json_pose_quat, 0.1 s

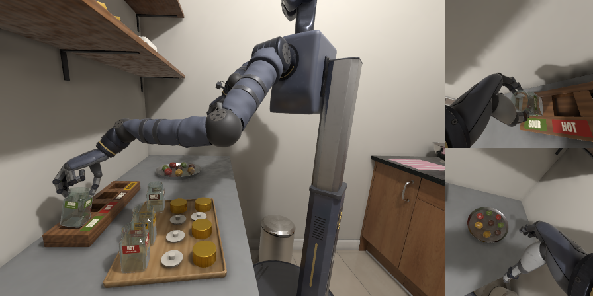R 434 72 305, 0 0 -100, 100 0 0, 96, tips 15 -12 123, 21 106 124, 4 106 125, -13 107 122, -28 104 102. L 412 706 135, 2 19 -98, -42 -89 -18, 46, tips 15 -16 124, 24 -76 125, 6 -77 125, -10 -43 56, -22 -42 51. Base. Camera -249 866 395, 61 -76 -22, -78 -63 2
{"right": {"position": [0.434, 0.072, 0.305], "rotation": [0.000, -0.707, -0.707, 0.000], "gripper": 0.096, "thumb": [0.015, -0.012, 0.123], "index": [0.021, 0.106, 0.124], "middle": [0.004, 0.106, 0.125], "ring": [-0.013, 0.107, 0.122], "little": [-0.028, 0.104, 0.102]}, "left": {"position": [0.412, 0.706, 0.135], "rotation": [0.093, -0.973, 0.213, 0.010], "gripper": 0.046, "thumb": [0.015, -0.016, 0.124], "index": [0.024, -0.076, 0.125], "middle": [0.006, -0.077, 0.125], "ring": [-0.010, -0.043, 0.056], "little": [-0.022, -0.042, 0.051]}, "base": [0.000, 0.000, 0.000]}

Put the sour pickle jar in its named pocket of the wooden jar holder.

{"left": {"position": [0.412, 0.714, 0.124], "rotation": [0.046, -0.976, 0.213, 0.004], "gripper": 0.031, "thumb": [0.018, -0.048, 0.116], "index": [0.022, -0.060, 0.122], "middle": [0.006, -0.060, 0.121], "ring": [-0.011, -0.042, 0.056], "little": [-0.021, -0.041, 0.051]}}
